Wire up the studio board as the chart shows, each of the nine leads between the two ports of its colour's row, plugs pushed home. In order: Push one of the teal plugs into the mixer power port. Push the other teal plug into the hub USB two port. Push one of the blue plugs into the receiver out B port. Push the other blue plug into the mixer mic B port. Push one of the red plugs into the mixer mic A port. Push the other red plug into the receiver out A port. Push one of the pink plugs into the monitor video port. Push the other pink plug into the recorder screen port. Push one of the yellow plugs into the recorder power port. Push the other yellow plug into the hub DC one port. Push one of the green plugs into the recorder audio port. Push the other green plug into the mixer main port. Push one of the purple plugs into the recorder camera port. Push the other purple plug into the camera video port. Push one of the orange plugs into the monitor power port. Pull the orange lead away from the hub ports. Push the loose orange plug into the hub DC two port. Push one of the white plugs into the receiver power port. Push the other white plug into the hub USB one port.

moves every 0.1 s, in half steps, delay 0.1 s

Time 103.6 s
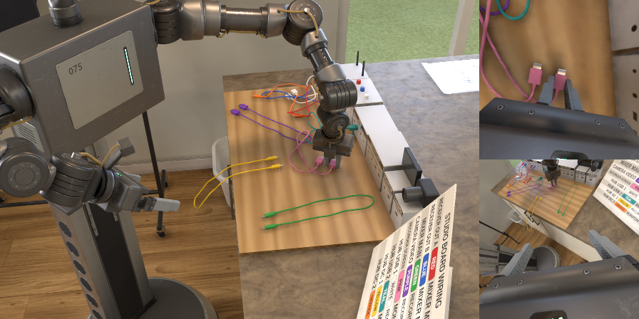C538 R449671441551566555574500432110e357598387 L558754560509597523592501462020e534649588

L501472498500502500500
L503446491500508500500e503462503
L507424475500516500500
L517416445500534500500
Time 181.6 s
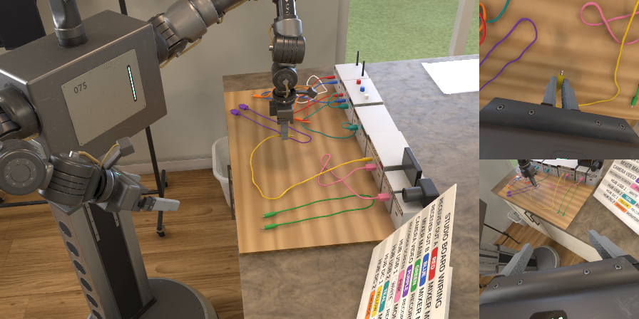C538 R449671441551566555574500432110e353604390 L528734576500600500499500400011e521615613

L632496528501492498497
L629500526501492498497
L621500524501492498497
L600506518501494498497
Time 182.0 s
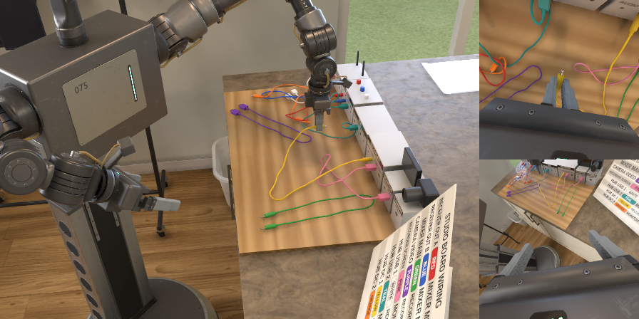C538 R449671442551566555574500432110e353604390 L554733582501600500505500400011e524617610

L576514514501496498497
L554528509501498498497
L538538505501500498504
L527542503
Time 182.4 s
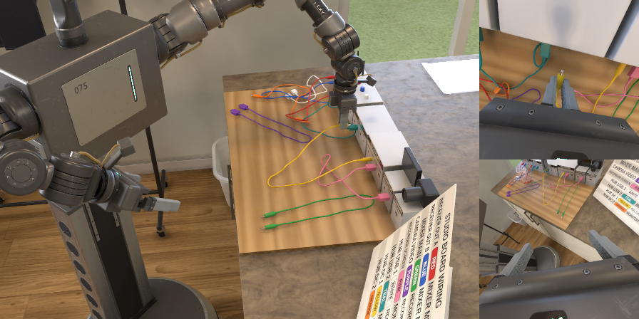C538 R449671441551566555574500432110e353604390 L569737584501600501508501400011e528623603

L521538501
L515528501
L508518501
L502508501
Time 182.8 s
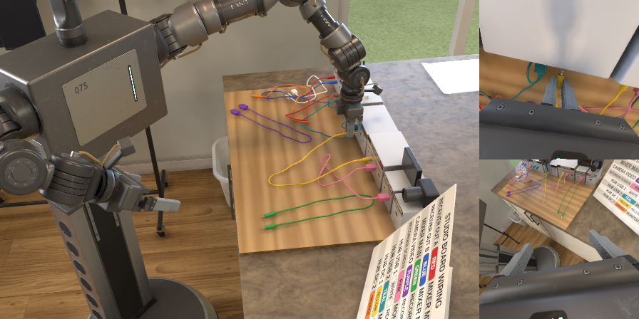C538 R449671441551566555574500432110e353604390 L573744584501600501507501400011e530629600

hold
hold
hold
L500500500500500500490
L504500501
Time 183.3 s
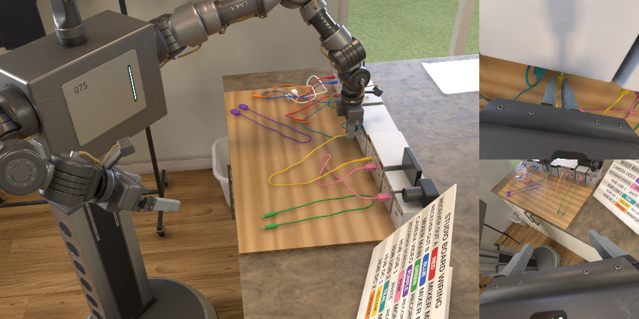C538 R449671441551566555574500432110e353604390 L574745584502600501507500400011e530629600

L506500502
L508500501
L508500501
L511500500
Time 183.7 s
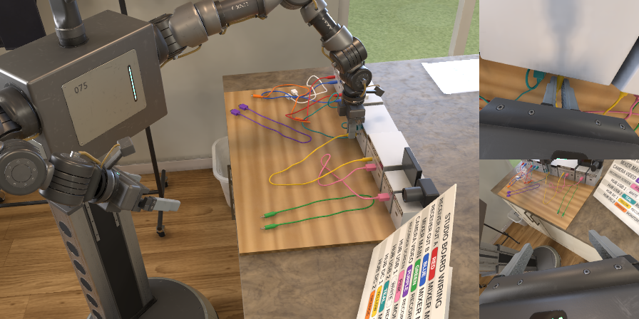C538 R449671442551566555574500432110e353604390 L575745585501600501507500400011e531630599

L513500500
L513500500
L512500502
L515500501
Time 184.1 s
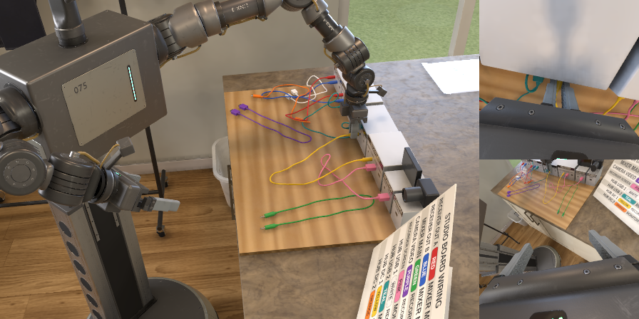C538 R449671441551566555574500432110e353604390 L576745585501600500507500400011e531631598

L518500502
L520500503
L523500502
L527500503e503498486
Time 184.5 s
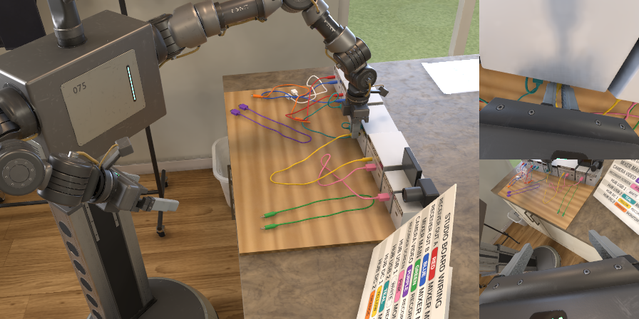C538 R449671441551566555574500432110e353604390 L578745585500600500507500400011e532632597

L525500502499498496500e504492478
L527502503e507490462
L504502501501500498500e499502508
Le495504526
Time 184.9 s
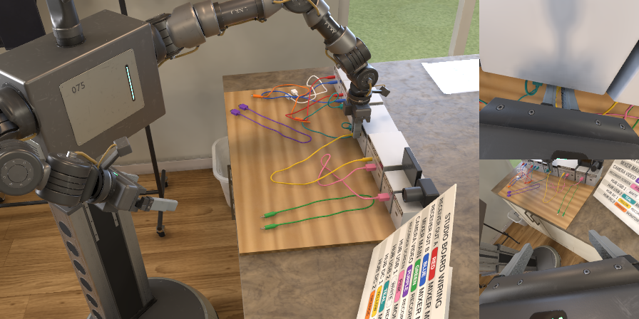C538 R448671441551566555574500432110e353604390 L578745585500600500508500400011e532631594

hold
hold
hold
L504500499501500498500
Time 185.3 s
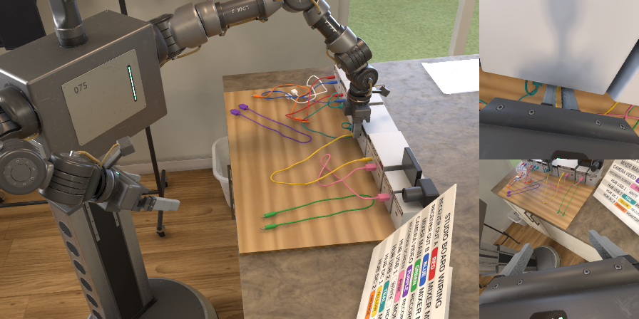C538 R449671441551566555574500432110e353604390 L578745585500600500507500400011e532631596

L504500499501500496500
L500500500499500496500
L496500501
L494498500
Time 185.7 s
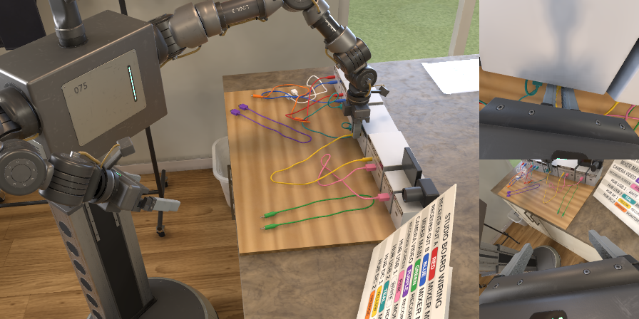C538 R449671442551566555574500432110e353604390 L578745585502600500507500400011e531630597

hold
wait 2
L498498499500500500500
hold
hold
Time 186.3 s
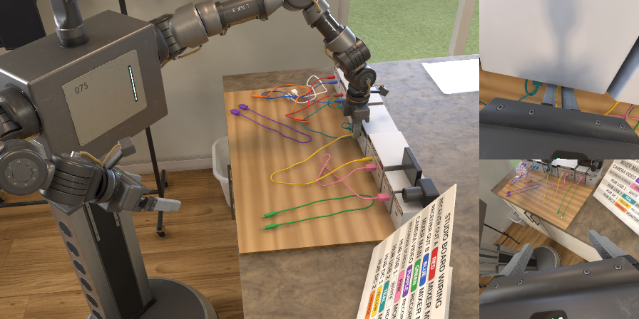C538 R450671441551566555574500432110e353604390 L578745585502600500508500400011e531630597

hold
L498498499500500500510
L497498501500500500508
hold
